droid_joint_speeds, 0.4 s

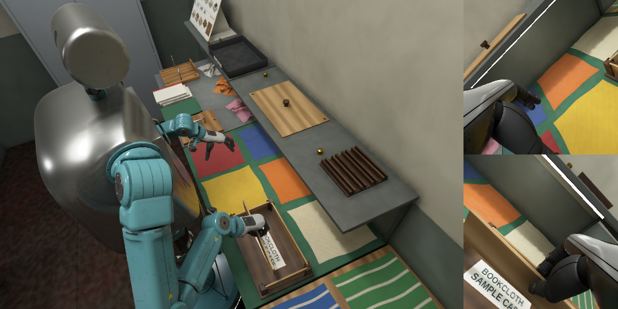R joints -29 36 -26 126 -24 -57 62, 264 -244 174, 11 -2 -99, 98 -15 11, 0, tips 14 40 124, 19 54 125, 3 54 126. L joints -11 14 -28 127 -8 -75 22, 322 124 224, 0 0 -100, -99 17 0, 96, tips 15 12 123, 21 -106 124, 4 -106 125. Torso joints 528. Base. Camera 58 -636 1064, 26 63 -73, 86 -50 -12

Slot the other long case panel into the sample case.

[-0.30, -0.14, -0.04, -0.08, -0.40, 0.17, 0.18, 1.00, 0.000, 0.000, 0.000, 0.000, 0.000, 0.000, 0.000, 0.000, 0.000, 0.00, 0.00, 0.00, 0.00, 0.00, 0.00, 0.00, 0.00, 0.000, 0.000, 0.000, 0.000, 0.000, 0.000, 0.000, 0.000, 0.000, 0.000, 0.000, 0.000, 0.000]
